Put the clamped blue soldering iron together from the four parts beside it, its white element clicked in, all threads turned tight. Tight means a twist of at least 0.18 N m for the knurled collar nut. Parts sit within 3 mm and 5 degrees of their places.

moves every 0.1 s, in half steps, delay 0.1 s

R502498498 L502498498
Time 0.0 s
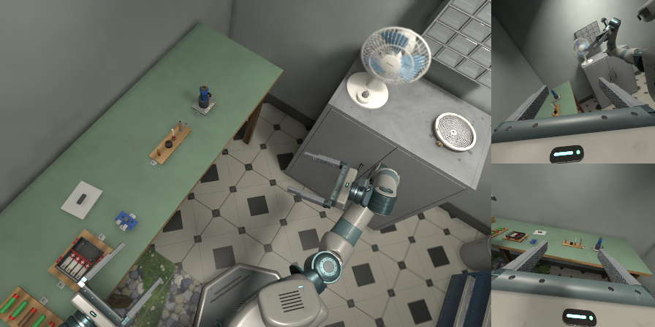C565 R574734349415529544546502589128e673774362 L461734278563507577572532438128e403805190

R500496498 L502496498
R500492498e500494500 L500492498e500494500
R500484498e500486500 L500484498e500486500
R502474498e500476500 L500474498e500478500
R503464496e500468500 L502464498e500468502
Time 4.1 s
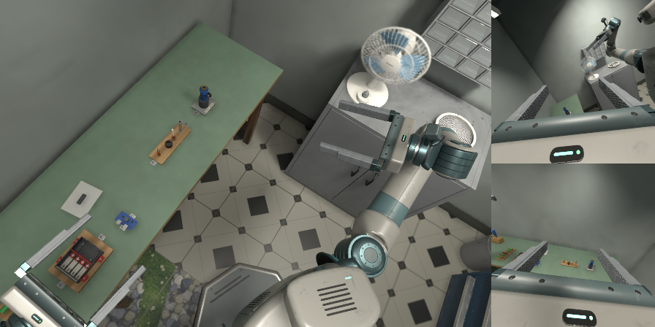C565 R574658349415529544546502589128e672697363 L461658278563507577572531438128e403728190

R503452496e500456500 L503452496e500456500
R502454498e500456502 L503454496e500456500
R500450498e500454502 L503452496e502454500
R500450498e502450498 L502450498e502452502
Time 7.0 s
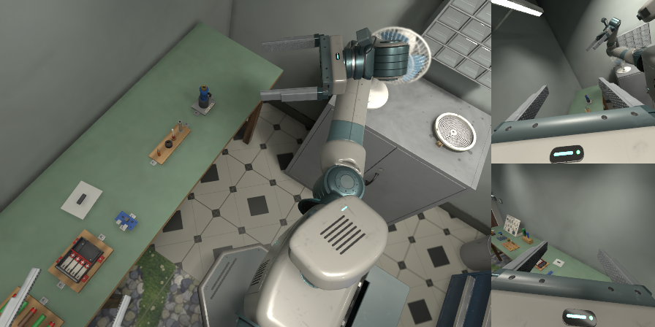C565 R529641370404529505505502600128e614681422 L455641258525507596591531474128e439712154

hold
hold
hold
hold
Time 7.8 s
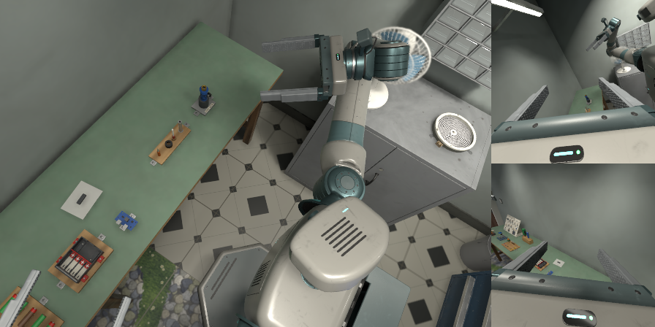C565 R529641369404529505506502600128e614681422 L455641257526507596591531474128e439712154

L503498500
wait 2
E497505
E486526
E470554
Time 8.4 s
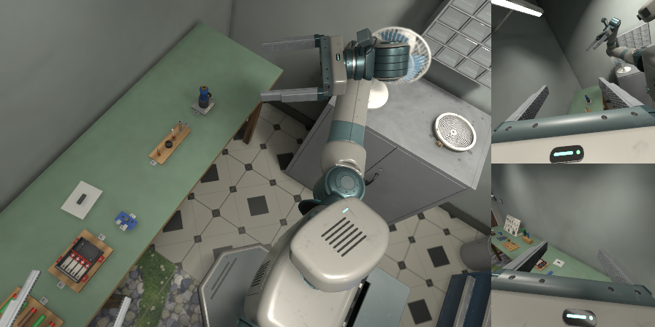C565 R529641370404529505506502600128e614681422 L455641258526507596591531474128e439712154

E457577
E456579
E467558
hold
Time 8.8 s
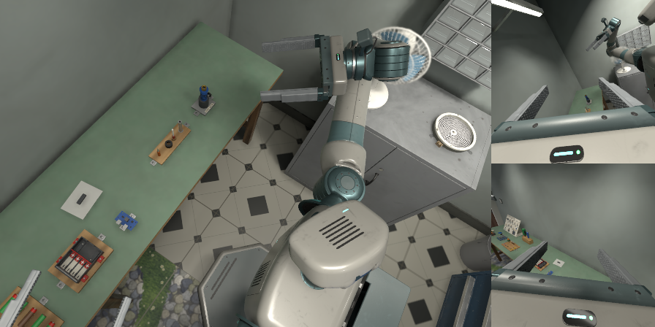C565 R529641370404529505506502600128e614681422 L455641258526507596591531474128e439712154

hold
hold
hold
hold
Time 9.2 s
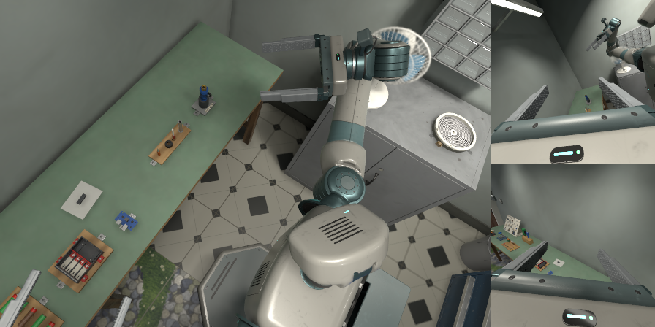C565 R529641369404529505506502600128e614681422 L455641258526507596591531474128e439712154

hold
R497500512500500500460
R490504524500500500460
R477518543500500500460e554534486
R467530558500500500460e608532466
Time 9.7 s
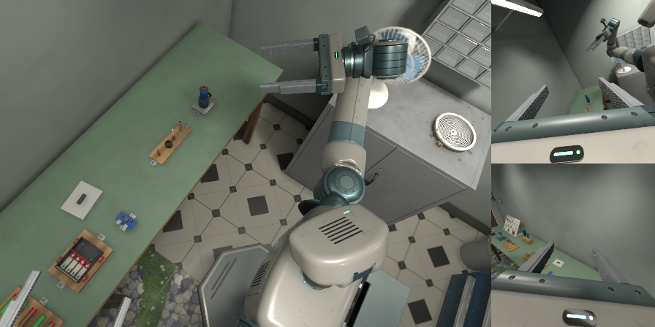C565 R527642372405529505505502600088e616684421 L455641258526507596591531474128e439712154

R464540563500500500460e656512441
R468542554502500501468e680474414
R474542541e669448405
R475540533e633438413
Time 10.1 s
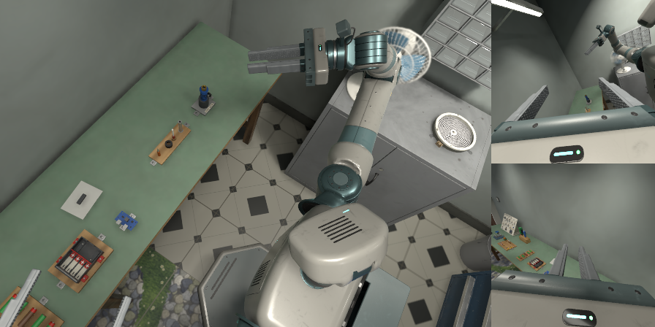C565 R521648382405530505505502600027e641683411 L456641258526507596591531473128e439712154

R477540529e589450434
R477542529e556470456
R472558536
R461588544
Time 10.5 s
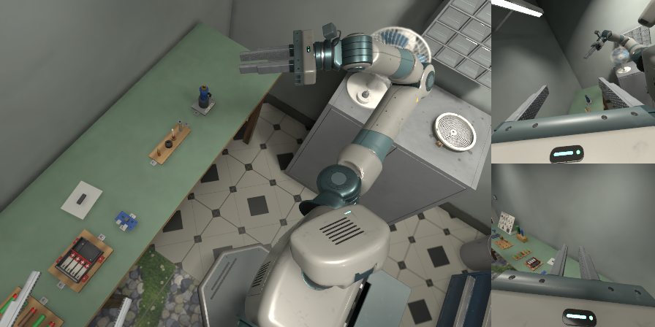C565 R516657387405529505505501600027e653677402 L455641258526507596591531474128e439712154

R454618552498504495500
R449644552496508485500
R448658550493516471500
R449668548488522456500 L501500498
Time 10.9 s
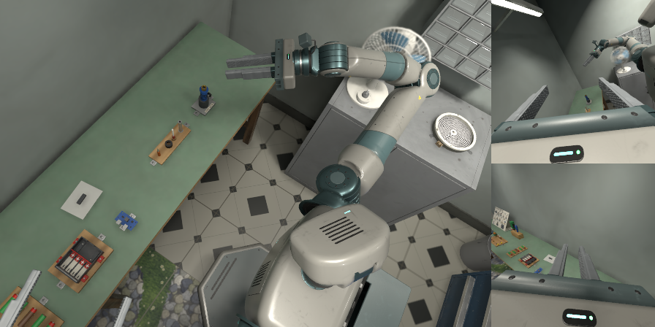C565 R509676394407535507508503600027e651677404 L456641258526507596591532474128e439712154

R452672545487528444500e337612606
R458676543486532437500e303622600
R463676536485534433500
R465674531486536431500
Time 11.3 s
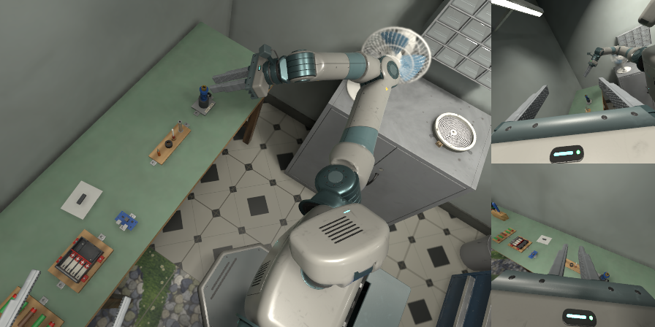C565 R501703402424563516525506597027e626694418 L455641258526507596591531474128e439712154

R466670524488532436500
R465668522490528446500
R462666518493520460500
R458666517496512474500
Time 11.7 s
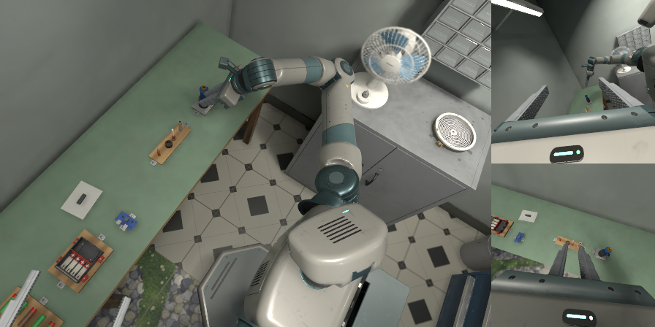C565 R495730406449584521540502592027e601708423 L455641258526507596591531474128e439712154

R454664515
R453664513e472572484
R450664511
R448664510
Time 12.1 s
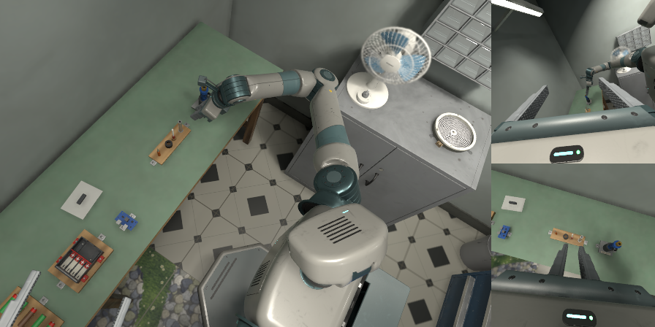C565 R487756408455587521543500591027e595719421 L455641258526507596591531474128e439712154

R447658508
R447646506
R454622502
R463590499
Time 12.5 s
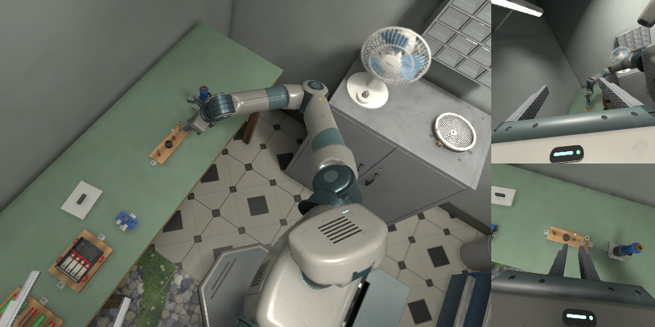C565 R478780409455587521542500591027e590731417 L455641258526507596591531474128e439712154

R476558501
hold
R496512500
hold
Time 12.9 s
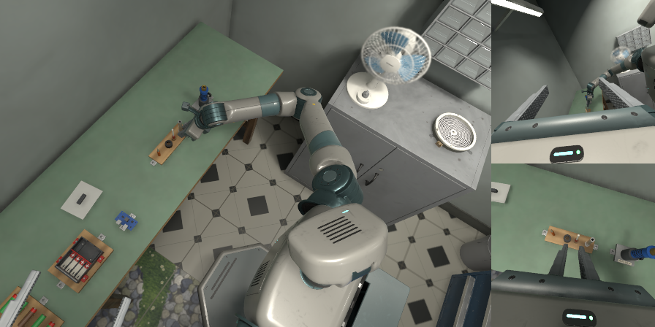C565 R475787409455587521542500591027e588735415 L455641257526507596591531474128e439712154

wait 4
R503496499
hold
hold
R498502506
R493510512
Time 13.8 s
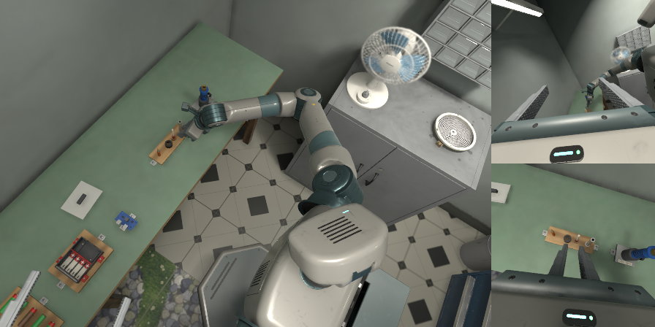C565 R475787409455586521542500591027e588735415 L455641257526507596591531474128e439712154

R483524525
R474538537500502500500
R465550542
R464556539
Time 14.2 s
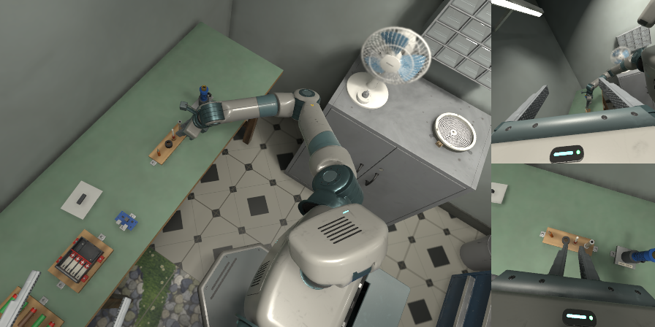C565 R472791413455587521543500590027e585737414 L455641257526507596591531474128e439712154

R466556529
R471554522e472520488
R474550515
R475548513
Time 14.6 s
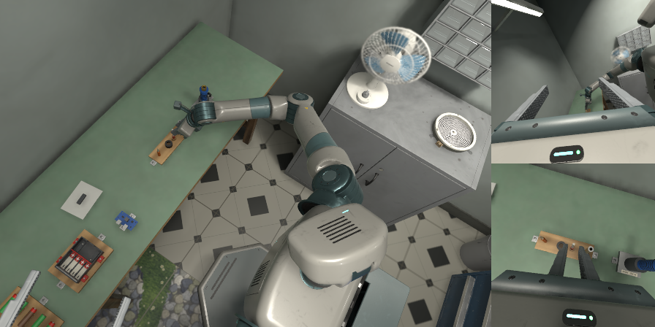C565 R466800418455587521543500590027e581741412 L455641258526507596591531474128e439712154

R476548511
R476546511
R480540511
R483532508
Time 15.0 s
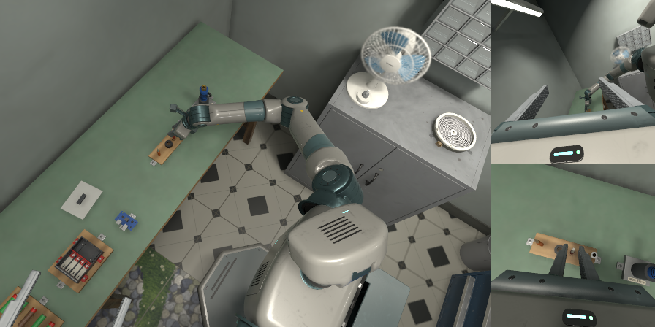C565 R462808419455587522543500590027e577744410 L455641257526507596591531474128e439712154

hold
hold
R500502500
hold
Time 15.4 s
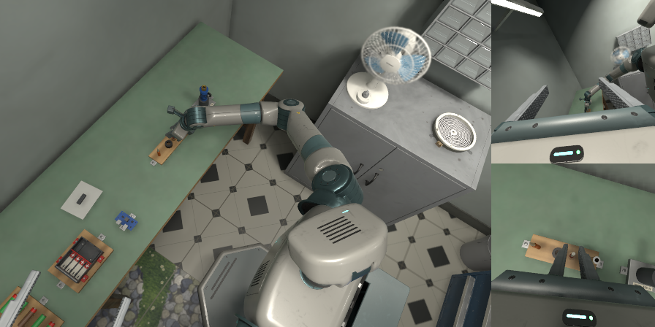C565 R460811420455587522543500590027e576745409 L455641257526507596591531474128e439712154

hold
hold
R503498499500500500473
hold
hold
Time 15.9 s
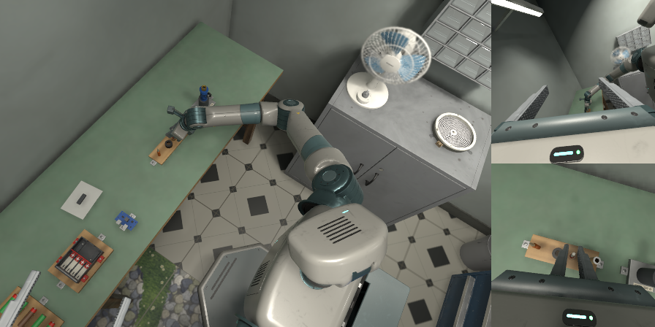C565 R460812420455587522543500590007e576745409 L455641257526507596591531474128e439712154

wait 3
R502496501
R502484501
R502464501
R506430502
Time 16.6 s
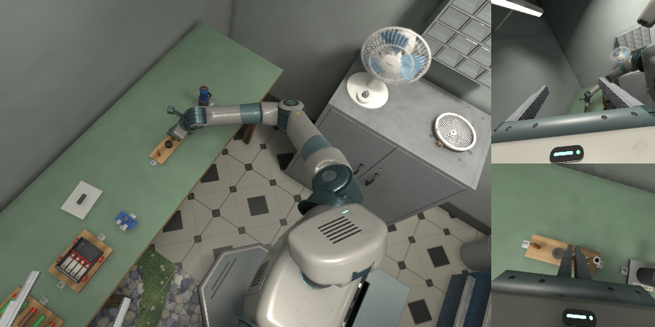C565 R460811420455587522543500590007e576745410 L455641257526507596591531474128e439712154

R512396507
R533368520
R554356536
R579364555
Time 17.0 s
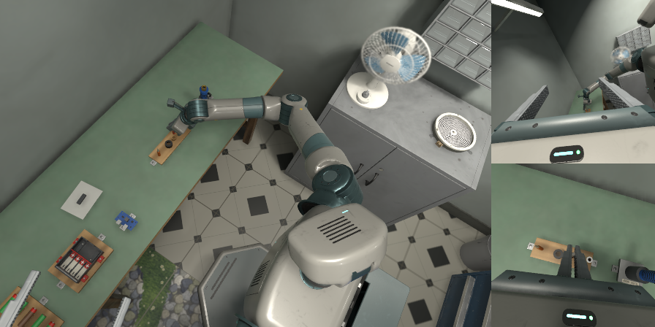C565 R463795422455586522543500590007e580737414 L455641257526507596591531474128e439712154

R599380573e593414537
R616406591
R622428602
R615452608
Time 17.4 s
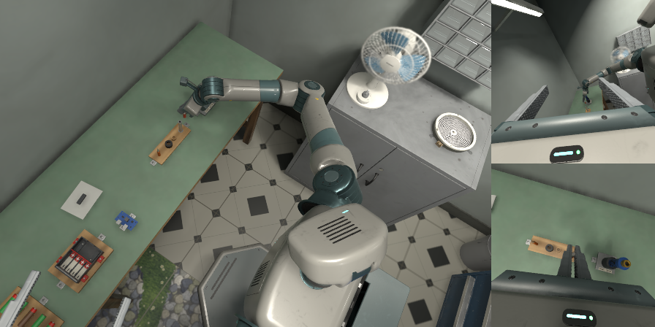C565 R478777434455586522543500590007e595724420 L455641257526507596591531474128e439712154

R600470608
R570486591
R542496570
R521500542
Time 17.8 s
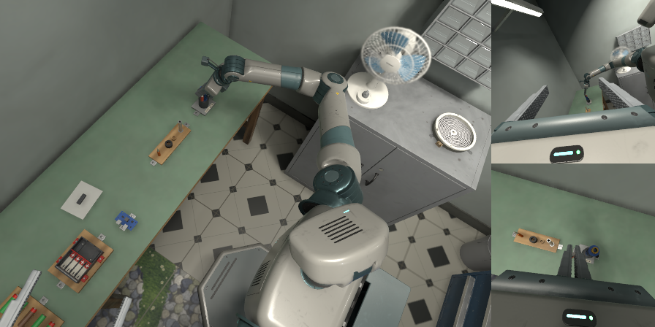C565 R492773450455587521543500590007e607717420 L456641258526507596591531474128e439712154

hold
hold
hold
hold
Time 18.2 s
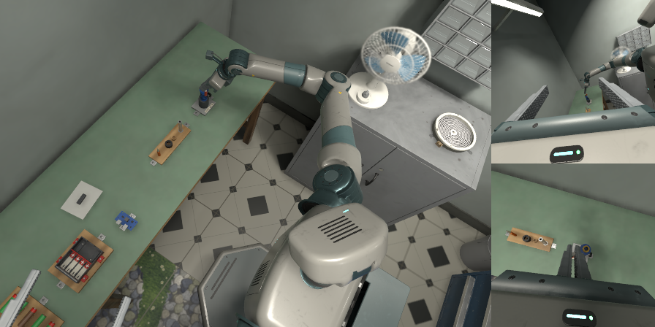C565 R493773454455587522543500590007e607717420 L455641258526507596591531474128e439712154

hold
R499498508
R497498518
R495498537
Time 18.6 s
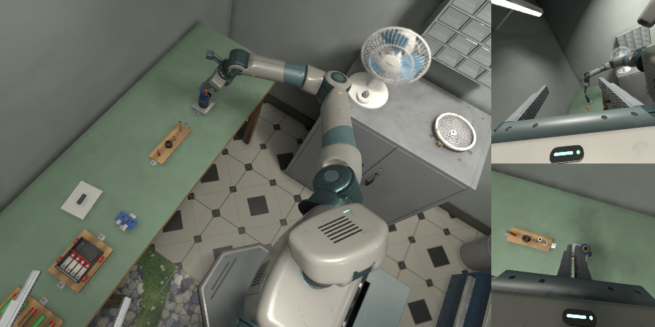C565 R493773455455587522543500590007e607717420 L455641258526507596591531474128e439712154

R493502551
R491508561
R490516563
R492520549
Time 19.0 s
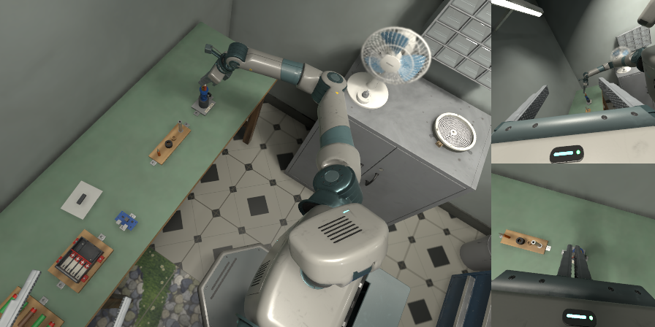C565 R492774464455587521543500590007e602718421 L455641258526507596591531474128e439712154

R496522531
R499516513
hold
hold
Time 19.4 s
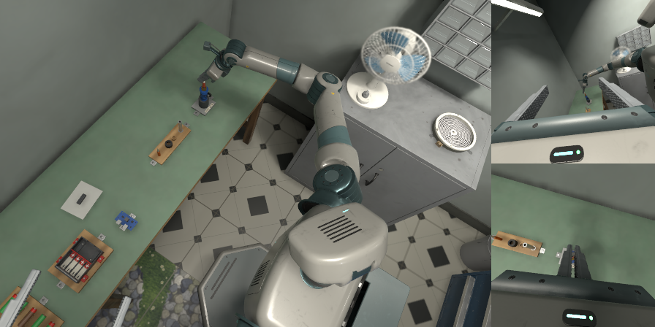C565 R491777467455587522543500590007e600720420 L455641258526507596591531474128e439712154

hold
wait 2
R503500499
R503502499
R503506499
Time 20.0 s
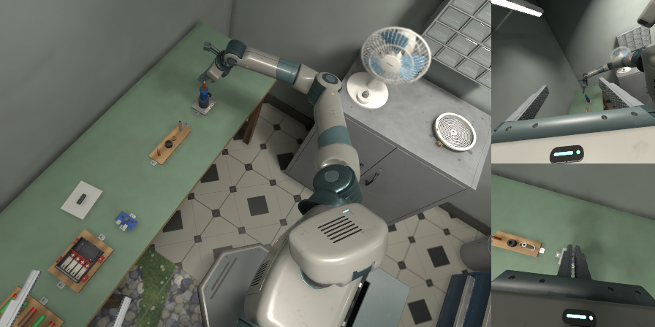C565 R491778468455587522543500590007e600720420 L455641258526507596591531474128e439712154

R503508499
R503510499
R501512498
R501512498
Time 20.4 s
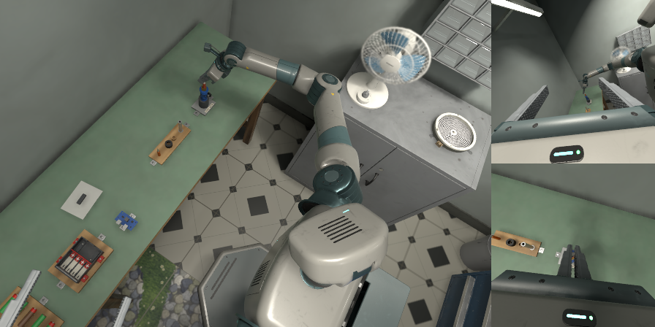C565 R491779468455586522543500590007e600720420 L455641258526507596591531474128e439712154

R503516497
R503514499
R503512499
hold
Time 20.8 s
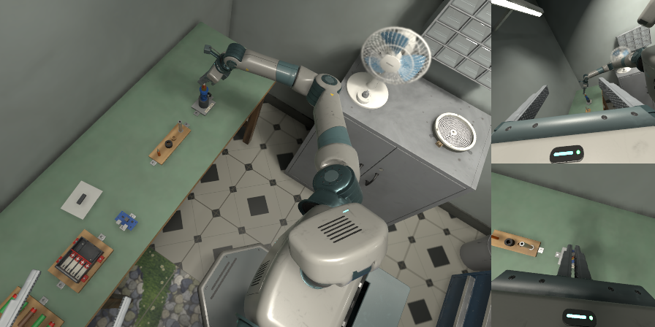C565 R491782468455586522543500590007e600721420 L455641258526507596591531474128e439712154

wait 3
R503508499
R503512499
R503516499
R503520499
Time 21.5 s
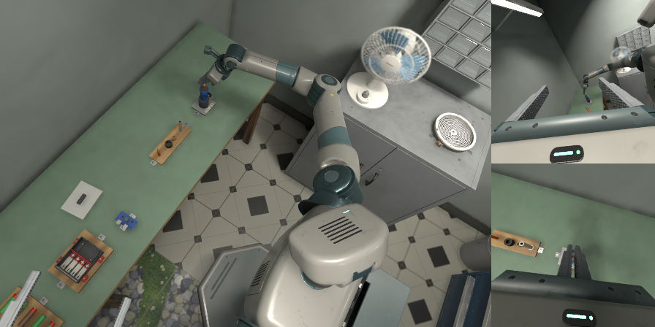C565 R491782468454586522543500590007e600722420 L456641257526507596591531474128e439712154

R503522499
R503524499
hold
hold
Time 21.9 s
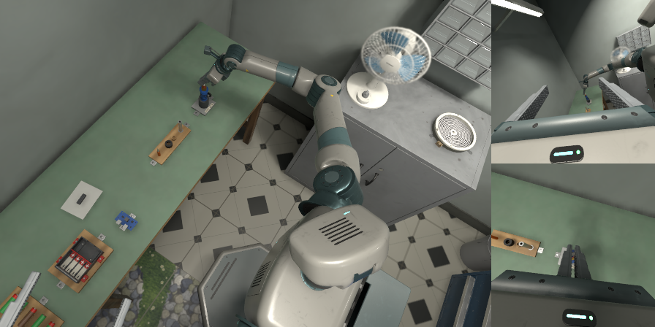C565 R491782468454586522543500590007e600722420 L455641257526507596591532474128e439712154

R503516497
R503508497
R503500497
R503494497
R503492497
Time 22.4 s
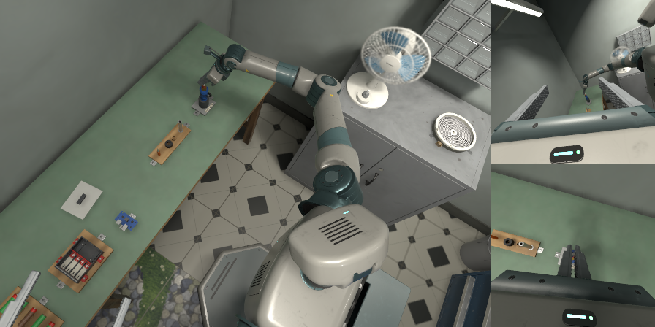C565 R491782468455586522543500590007e600722420 L455641258526507596591531474128e439712154

hold
hold
hold
R503496497
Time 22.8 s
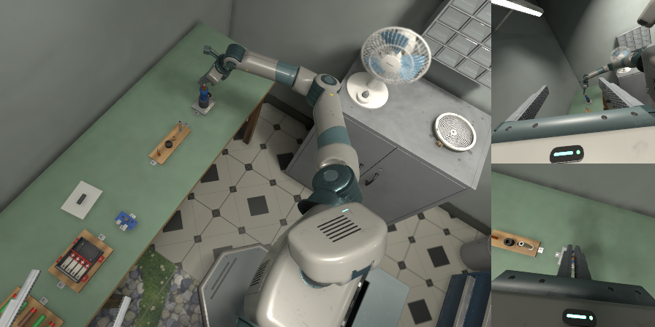C565 R491782468455586522543500590007e600722420 L455641258526507596591531474128e439712154

hold
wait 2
R503496497500500500520
hold
hold
